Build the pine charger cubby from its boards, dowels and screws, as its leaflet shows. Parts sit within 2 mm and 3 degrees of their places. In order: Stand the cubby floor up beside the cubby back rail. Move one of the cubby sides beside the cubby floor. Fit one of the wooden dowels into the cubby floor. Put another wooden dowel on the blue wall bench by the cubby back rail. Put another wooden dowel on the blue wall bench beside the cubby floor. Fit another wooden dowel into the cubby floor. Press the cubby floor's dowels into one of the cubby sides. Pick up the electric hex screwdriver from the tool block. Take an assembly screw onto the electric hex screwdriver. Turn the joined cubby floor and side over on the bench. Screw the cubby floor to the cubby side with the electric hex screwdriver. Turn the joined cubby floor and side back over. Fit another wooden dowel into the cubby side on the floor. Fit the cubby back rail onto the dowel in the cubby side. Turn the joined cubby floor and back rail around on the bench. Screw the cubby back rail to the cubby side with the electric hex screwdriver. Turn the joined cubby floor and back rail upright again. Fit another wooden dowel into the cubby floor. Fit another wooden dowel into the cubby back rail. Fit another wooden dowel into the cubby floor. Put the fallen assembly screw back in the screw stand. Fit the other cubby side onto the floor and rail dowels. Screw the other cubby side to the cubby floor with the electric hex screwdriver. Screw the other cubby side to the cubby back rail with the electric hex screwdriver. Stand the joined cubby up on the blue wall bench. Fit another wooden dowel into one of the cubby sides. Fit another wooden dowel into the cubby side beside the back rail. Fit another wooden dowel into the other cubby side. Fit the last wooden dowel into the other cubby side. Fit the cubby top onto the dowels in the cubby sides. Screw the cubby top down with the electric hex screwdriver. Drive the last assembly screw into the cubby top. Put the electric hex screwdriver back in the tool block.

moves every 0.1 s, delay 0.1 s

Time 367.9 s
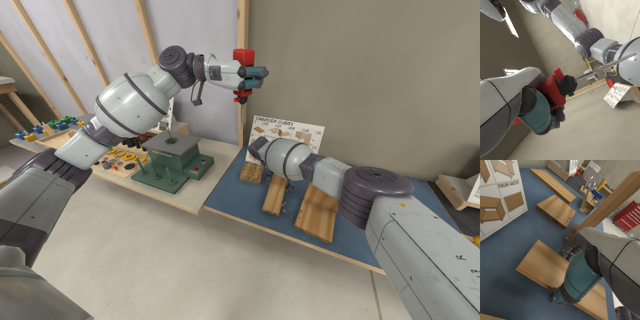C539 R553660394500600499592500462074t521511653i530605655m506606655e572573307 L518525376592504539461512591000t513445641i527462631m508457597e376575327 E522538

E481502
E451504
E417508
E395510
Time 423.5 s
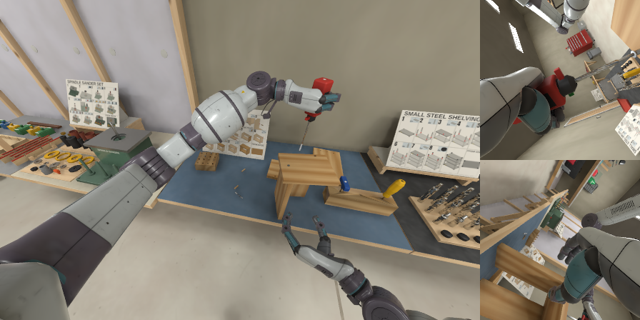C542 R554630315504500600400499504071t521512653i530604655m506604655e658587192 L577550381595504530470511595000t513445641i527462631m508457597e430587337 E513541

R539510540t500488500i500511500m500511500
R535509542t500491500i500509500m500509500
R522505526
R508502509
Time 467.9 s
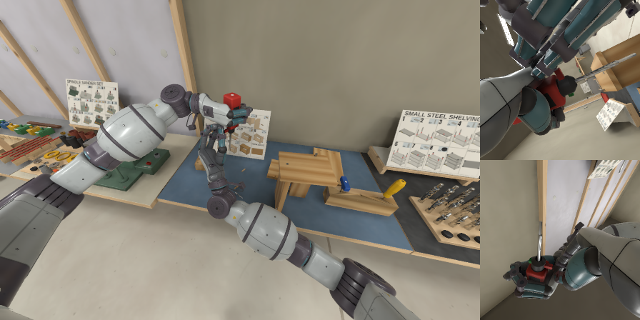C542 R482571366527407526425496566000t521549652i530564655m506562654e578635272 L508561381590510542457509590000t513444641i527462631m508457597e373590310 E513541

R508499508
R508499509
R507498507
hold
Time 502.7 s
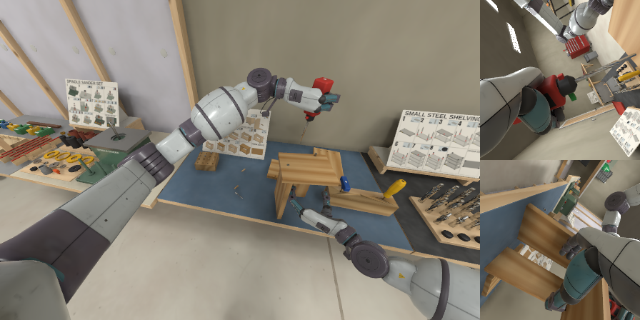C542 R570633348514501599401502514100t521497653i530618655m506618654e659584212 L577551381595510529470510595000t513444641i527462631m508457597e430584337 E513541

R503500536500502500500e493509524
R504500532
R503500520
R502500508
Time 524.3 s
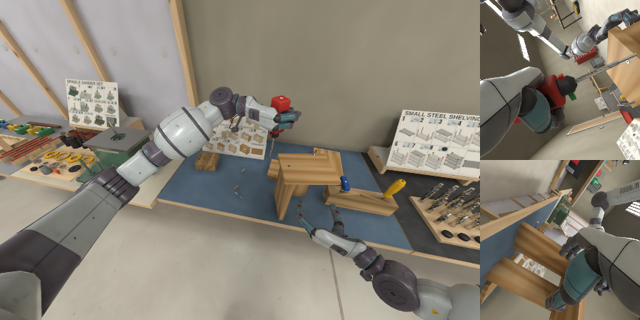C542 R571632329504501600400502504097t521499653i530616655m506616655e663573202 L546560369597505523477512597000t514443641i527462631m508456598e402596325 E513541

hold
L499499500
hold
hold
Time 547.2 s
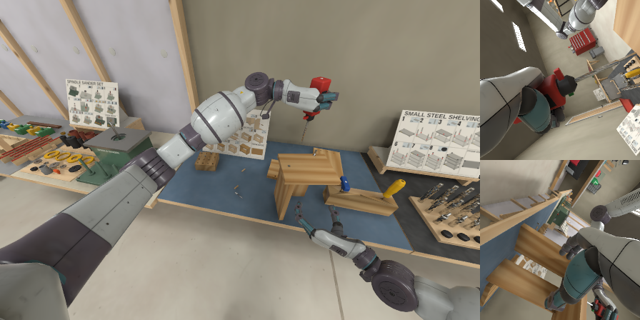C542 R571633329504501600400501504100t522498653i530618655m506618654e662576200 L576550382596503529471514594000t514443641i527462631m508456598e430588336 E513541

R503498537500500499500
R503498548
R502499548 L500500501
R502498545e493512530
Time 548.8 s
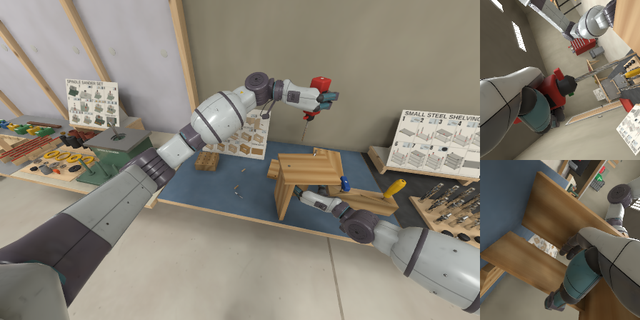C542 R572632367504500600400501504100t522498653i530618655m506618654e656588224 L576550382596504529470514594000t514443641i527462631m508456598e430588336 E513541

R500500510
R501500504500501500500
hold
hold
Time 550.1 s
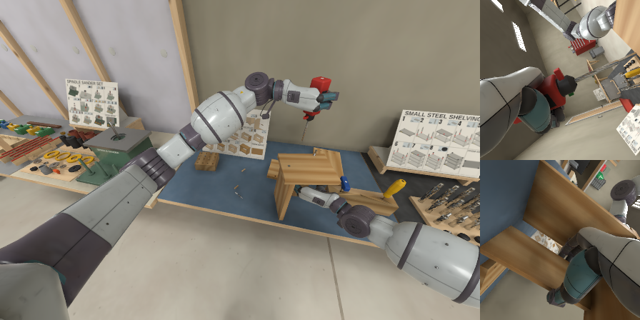C542 R573632371505500600400501505076t521507653i530604655m506604655e654589227 L576550382596504529471514594000t514443641i527462631m508456598e430588336 E513541

Rt502543494i500480497m500492498
Rt503544493i500475497m500488498
Rt503544492i499472496m500485497
hold
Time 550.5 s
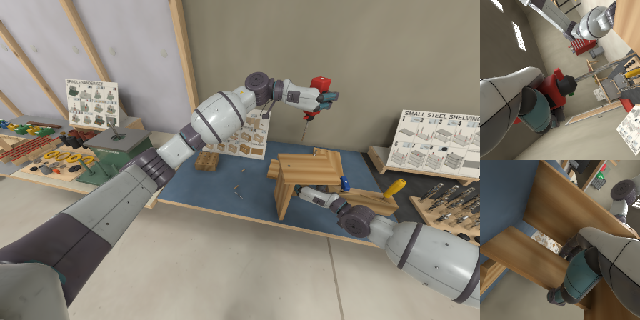C542 R573632371505500600400501505073t521510653i529604655m505604655e654589227 L576550382596504529471514594000t514443641i527462631m508456598e430588336 E513541

hold
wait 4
R499500500500498500500
R500500500500496500500
R501500501500494500500
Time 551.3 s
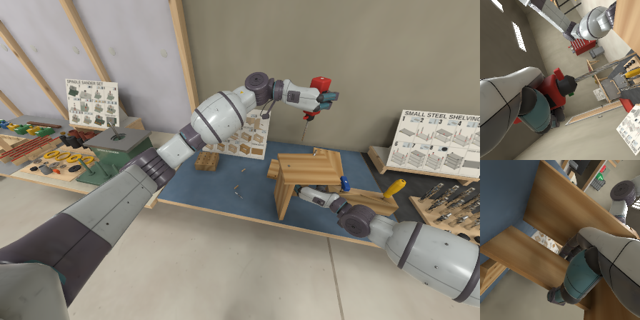C542 R573632371504500600400501504073t521510654i529604655m505604655e654589228 L576550382596503529471514594000t514443641i527462631m508456598e430588336 E513541

R501500501500494500500
R501500500
hold
hold
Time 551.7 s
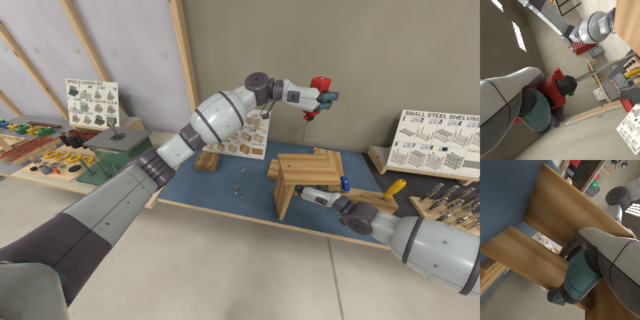C542 R573632371498500600400501498073t521510654i529604655m505604655e656583231 L576550382596503529471514594000t514443641i527462631m508456598e430588336 E513541

R500500499500499500500
R501500500500498500500
hold
hold
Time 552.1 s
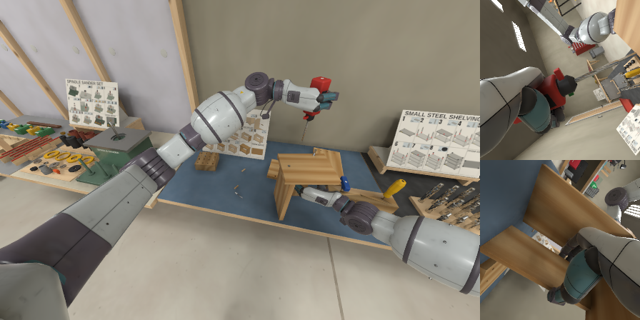C542 R573632371497500600400501497073t521510653i529604655m505604655e656582232 L576550382596503529471514594000t514443641i527462631m508456598e430588336 E513541

hold
L511502499500500501500
L522506498
L529508496500500502500
R500500499 L527508497
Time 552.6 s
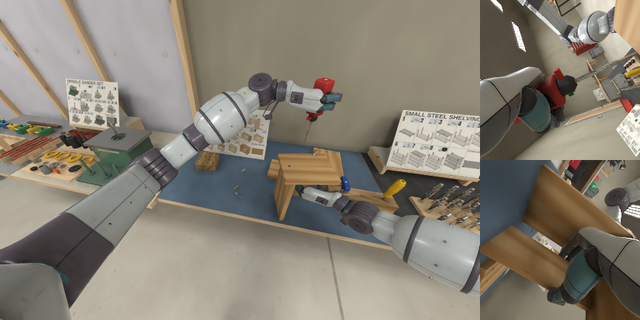C542 R573632372497500600400501497073t521510654i529604655m505604655e657581232 L580551382596503529471514595000t514443641i527462631m508456598e434588336 E513541

L525507497500500502500
L523509498
L516510498
L507512498
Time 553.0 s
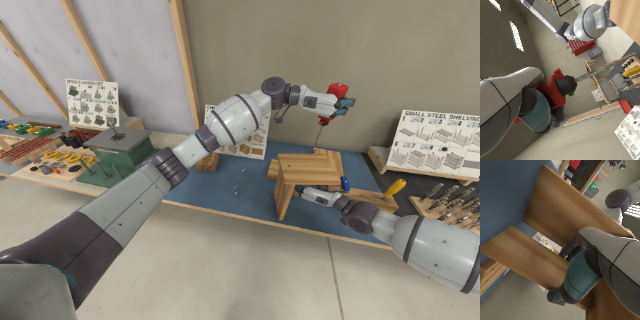C542 R573632371497500600400501497073t521510653i529604655m505604655e656582232 L591555380596505529471513595000t514443641i527462631m508456598e442588337 E513541

L501508499
hold
hold
L500500499
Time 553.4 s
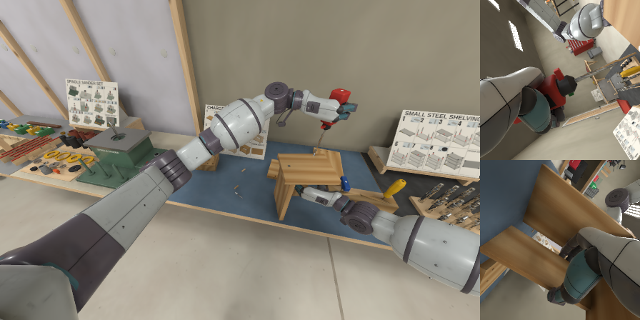C542 R573632371497500600400501497073t521510653i529604655m505604655e656582232 L593558380596505529471513595000t514443641i527462631m508456598e443590336 E513541

Rt502543492m501485497
L499502499500500501500
L499503499
L500503499
L500501499
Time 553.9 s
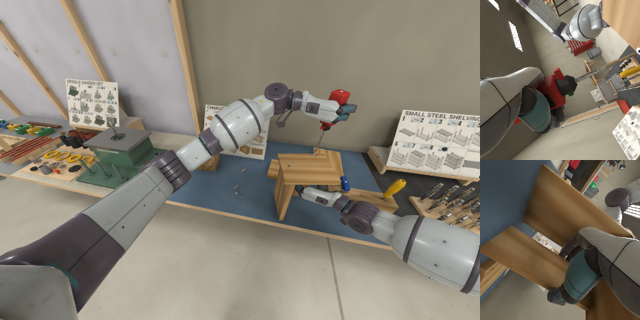C542 R573632371497500600400501497073t521510653i529604655m505604655e656581232 L592559380596505529470513595000t514443641i527462631m508456598e443590336 E513541

hold
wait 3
L500499500
L499498500
hold
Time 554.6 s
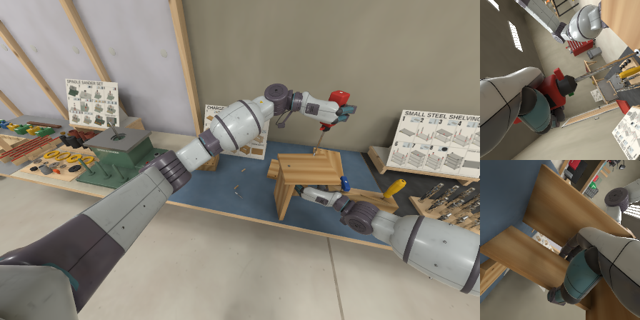C542 R573632371496500600400501496073t521510653i529604655m505604655e656581232 L592560380596505529470513595000t514443641i527462631m508456598e443590336 E513541

hold
hold
hold
L501500500
L501501499
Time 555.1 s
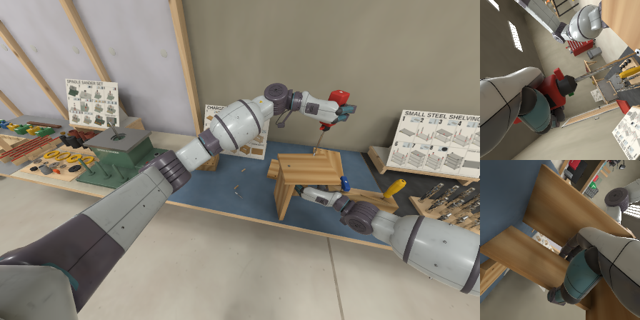C542 R573632371496500600400501496073t521510653i529604655m505604655e656581232 L592559380596505529470513595000t514443641i527462631m508456598e443590336 E513541

L501502499
hold
L500501500
L500502500
L500503500
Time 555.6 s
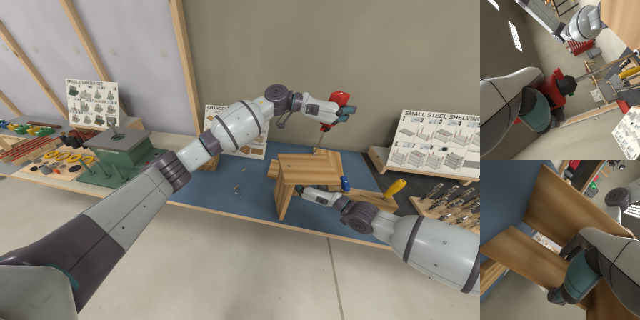C542 R573632371496500600400501496073t521510653i529604655m505604655e656581232 L593560380596505529470513595000t514443641i527462631m508456598e443590336 E513541

L500504500
hold
hold
hold
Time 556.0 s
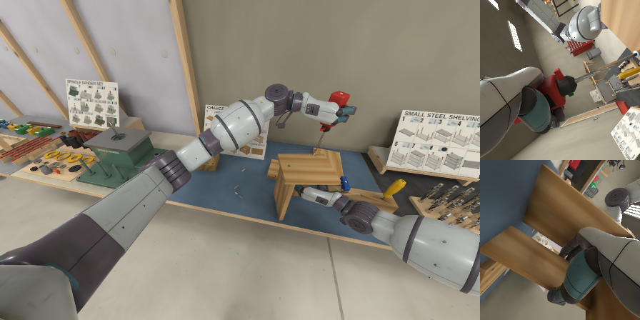C542 R573632372496500600400501496073t521510653i529604655m505604655e656582232 L593560380595506529470513595000t513443641i527462631m508456598e443590336 E513541

hold
L499505500
L500504500
L500505500
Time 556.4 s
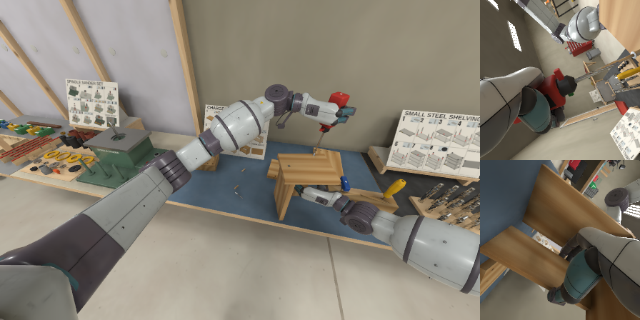C542 R573632371496500600400501496073t521510653i529604655m505604655e656581232 L593561380595506529470513595000t513443641i527462631m508456598e443590336 E513541

L500506500
R500500500 L500506500
L500506500
L500506500
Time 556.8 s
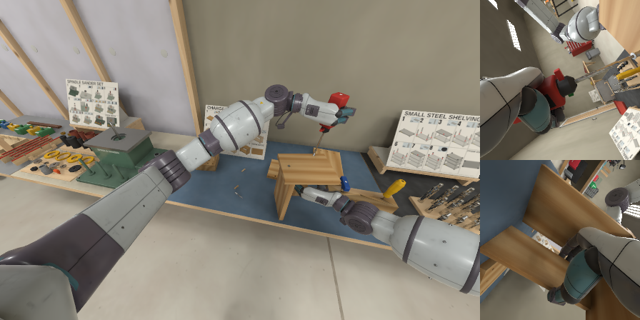C542 R573632372497500600400501497073t521510653i529604655m505604655e656582232 L593561380595507530470513594000t513443641i527462631m508456598e443590336 E513541

L500507500
hold
hold
L500507500
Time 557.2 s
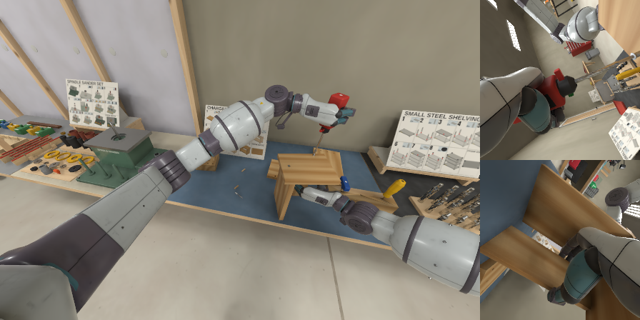C542 R573632372497500600400501497073t521510653i529604655m505604655e656582232 L593562380595507530470513594000t513443641i527462631m508456598e442590336 E513541

hold
hold
hold
hold
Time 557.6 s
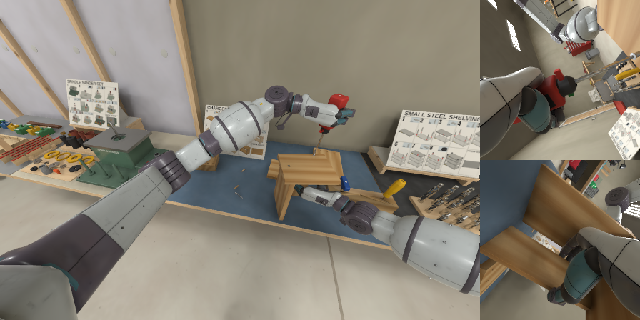C542 R573632372497500600400501497073t521510653i529604655m505604655e656582232 L593562380595507530470513594000t513443641i527462631m508456598e442590336 E513541

hold
hold
R500500500500501500500
R499500499
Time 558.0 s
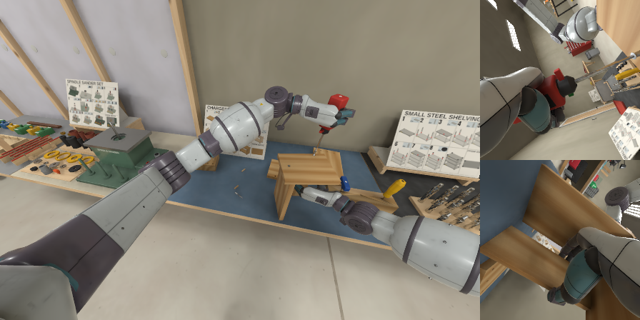C542 R573632372497500600400501497073t521510653i529604655m505604655e656582232 L593563380595507530470513594000t513443641i527462631m508456598e442591336 E513541

R499500499500501500500
hold
hold
hold
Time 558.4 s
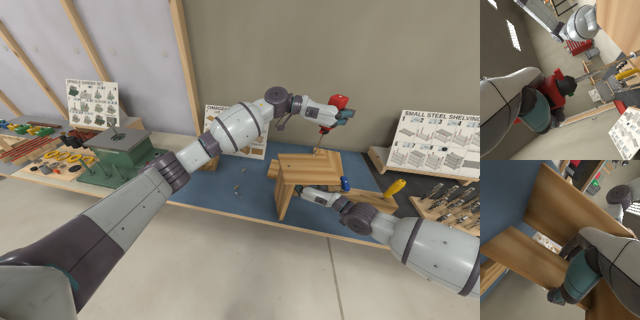C542 R573632371499500600400501499073t521510653i529604655m506604655e656584231 L593563380595507530469513594000t513443641i527462631m508456598e442591336 E513541

L500504501
L500505501
L500505500
L500506500
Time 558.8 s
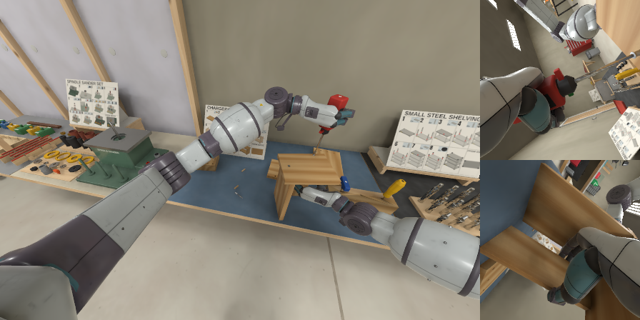C542 R573632372499500600400501499073t521510653i529604655m506604655e656584231 L593563380595507530469513594000t513443641i527462631m508456598e442591336 E513541

hold
L500506500
hold
L500506500
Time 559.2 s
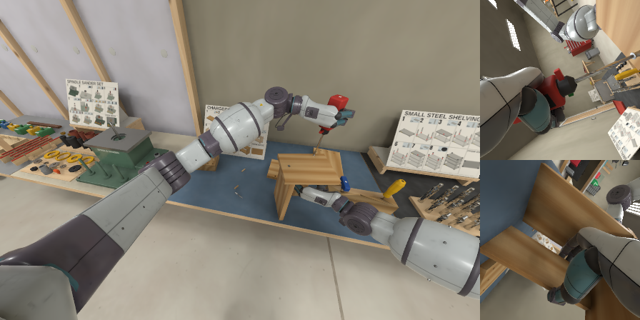C542 R573632372499500600400501499073t521510653i529604655m506604655e656584231 L593563380595507530469513594000t513443641i527462631m508456598e442591336 E513541

hold
hold
hold
hold
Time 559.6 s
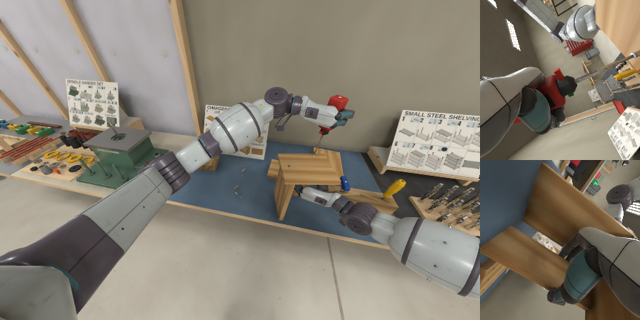C542 R573632372499500600400501499073t521510653i529604655m506604655e656584231 L593564380595507530469513594000t513443641i527462631m508456598e442591336 E513541

hold
hold
hold
hold
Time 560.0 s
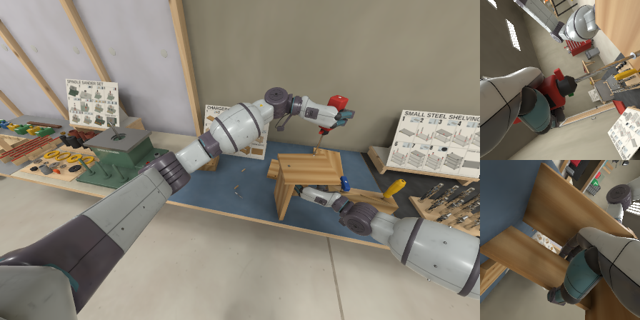C542 R573632372499500600400501499073t521510653i529604655m506604655e656584231 L593564380595507530469513594000t513443641i527462631m508456598e442591336 E513541

hold
hold
hold
hold
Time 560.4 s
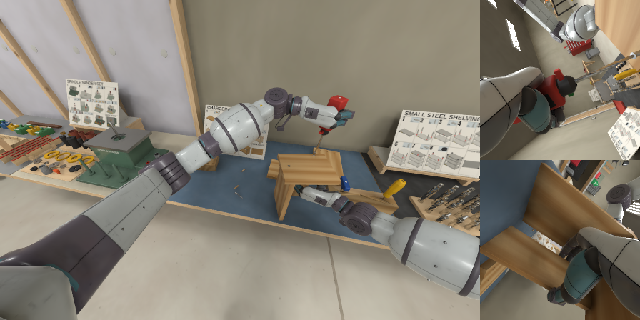C542 R573632371499500600400501499073t521510653i529604655m506604655e656584231 L593564380595507530469513594000t513443641i527462631m508456598e442591336 E513541

hold
hold
hold
hold
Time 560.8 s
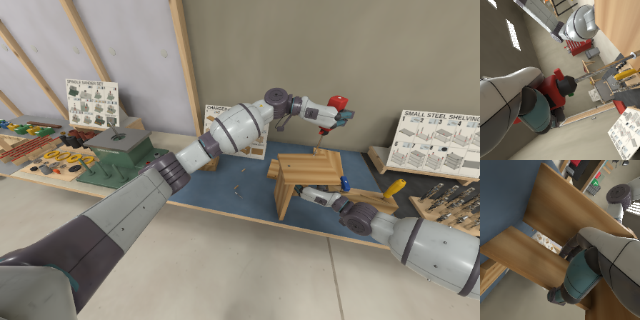C542 R573632371499500600400501499073t521510653i529604655m506604655e656584231 L593564380595507530469513594000t513443641i527462631m508456598e442591335 E513541

hold
L499504501501501498500
L499505501501501497500
hold
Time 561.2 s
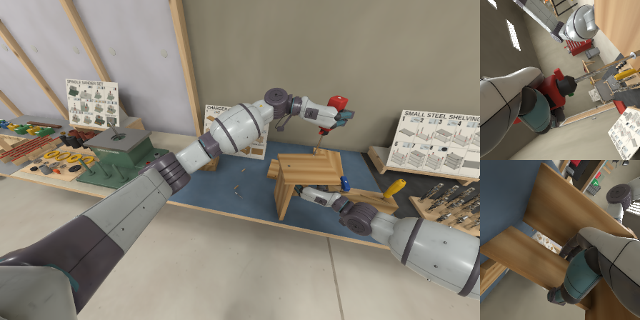C542 R573632371499500600400501499073t521510653i529604655m506604655e656584231 L593564380595506530469513594000t513443641i527462631m508456598e442592335 E513541

hold
L500506501
hold
L500507501
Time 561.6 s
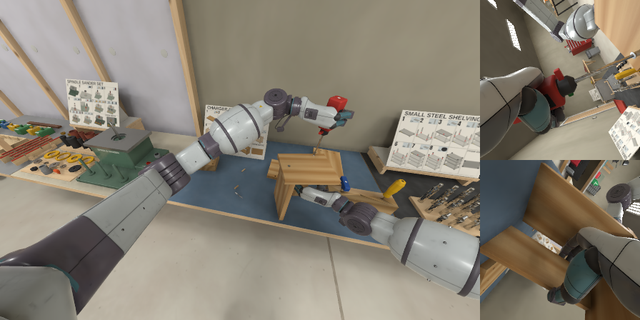C542 R573632372499500600400501499073t521510653i529604655m506604655e656584231 L592564380595506530469513594000t513443641i527462631m508456598e442592335 E513541

hold
hold
hold
hold
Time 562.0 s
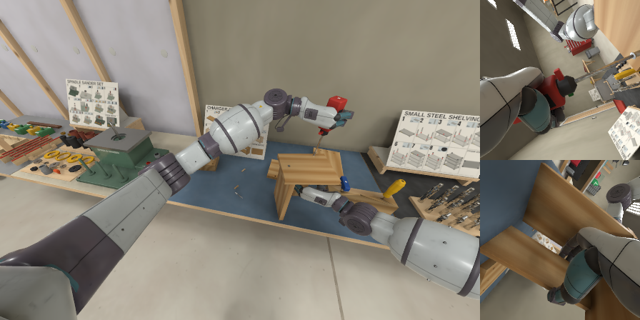C542 R573632372499500600400501499073t521510653i529604655m506604655e656584231 L592564380595506531469513594000t513443641i527462631m508456598e442592335 E513541

L500506500
hold
hold
L500505501501502497500
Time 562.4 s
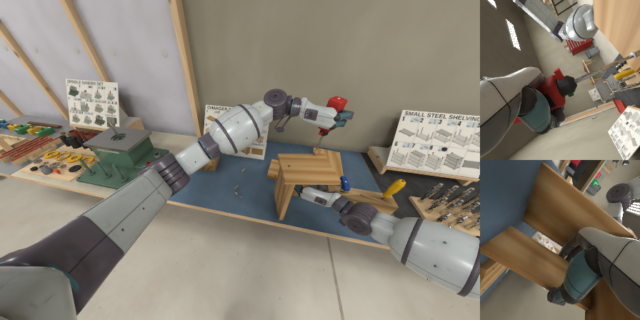C542 R573632372499500600400501499073t521510653i529604655m506604655e656584231 L592564380595506531469513594000t513443641i527462631m508456597e442592335 E513541

hold
hold
L501505501
hold
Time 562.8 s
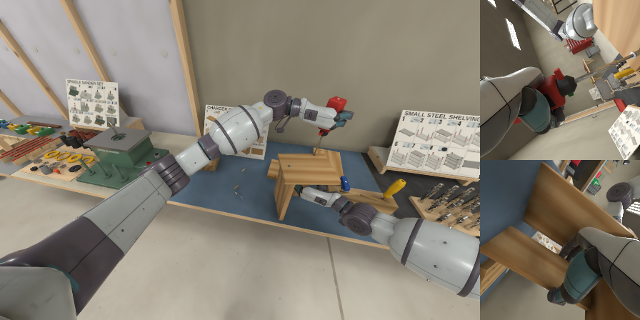C542 R573632372500500600400501500073t521510653i529604655m506604655e656584231 L592564380595506531468513594000t513443641i527462631m508456597e442593335 E513541

L500505500
L500505500
hold
L501505501
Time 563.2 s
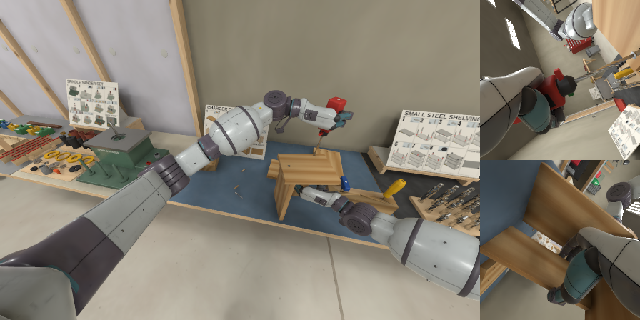C542 R573632372500500600400501500073t521510653i529604655m506604655e656584231 L592565380595505532468513594000t513443641i527462631m508456597e441593335 E513541

hold
L501505500
hold
hold
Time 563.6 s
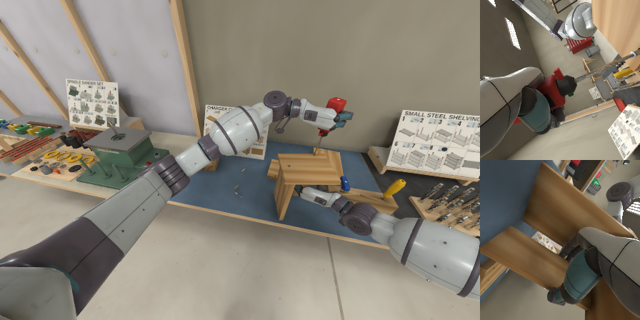C542 R573632372500500600400501500073t521510653i529604655m506604655e656584231 L592565380595505532468513594000t513443641i527462631m508456597e442593335 E513541

hold
hold
L500505500
L500506501502503498500
